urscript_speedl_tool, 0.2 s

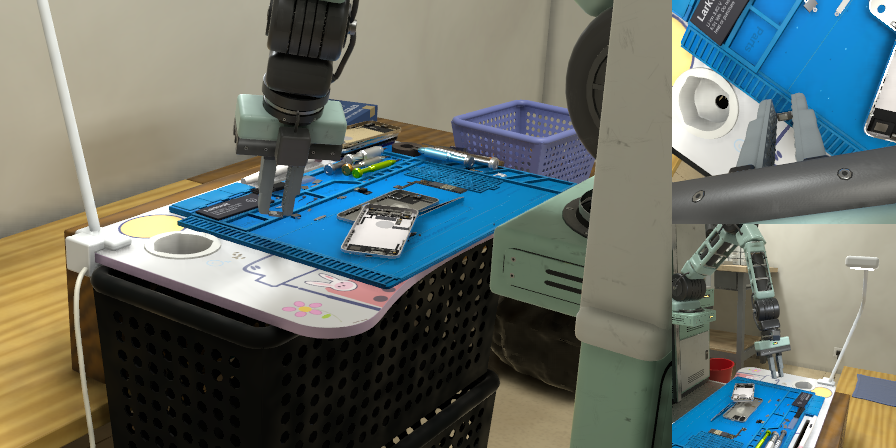R -55 396 1170, -15 95 28, 98 9 19, 15. Camera 449, 1 34 94, 100 -3 0

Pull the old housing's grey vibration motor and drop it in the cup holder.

speedl(in_tool([0.008, -0.084, 0.015, 0.09, 0.05, 0.72]), a=5)
rq_move(233)
